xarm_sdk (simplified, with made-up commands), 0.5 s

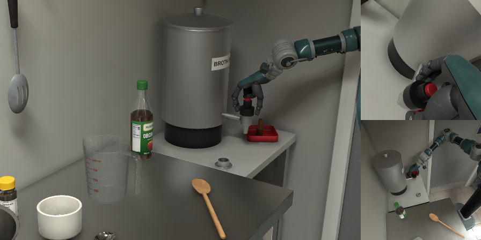R 509 -380 145, -1 0 -100, 99 -13 -1, 51, tips 15 14 125, 24 79 125, 6 80 125, -10 40 63, -22 39 57. Base. Camera -52 1382 776, 39 -85 -35, -91 -42 3
arm.set_servo_cartesian([509.1, -380.2, 145.4, -179.4, -0.2, 82.3])
arm.set_gripper_position(452)
arm.move_thumb(15.0, 13.5, 124.6)
arm.move_index(23.6, 79.3, 125.4)
arm.move_middle(6.3, 79.9, 125.4)
arm.move_ring(-10.1, 40.1, 63.1)
arm.move_little(-21.7, 39.5, 57.2)
base.move(0.0, 0.0, 0.0)

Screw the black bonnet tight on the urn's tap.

arm.set_servo_cartesian([510.4, -380.3, 146.6, -180.0, -0.3, 100.8])
arm.move_thumb(14.8, 13.6, 124.6)
arm.move_index(23.4, 79.2, 125.4)
arm.move_middle(6.3, 79.2, 125.4)
arm.move_ring(-10.1, 40.1, 65.1)
arm.move_little(-21.7, 39.5, 59.2)
base.move(0.1, 0.0, 0.0)
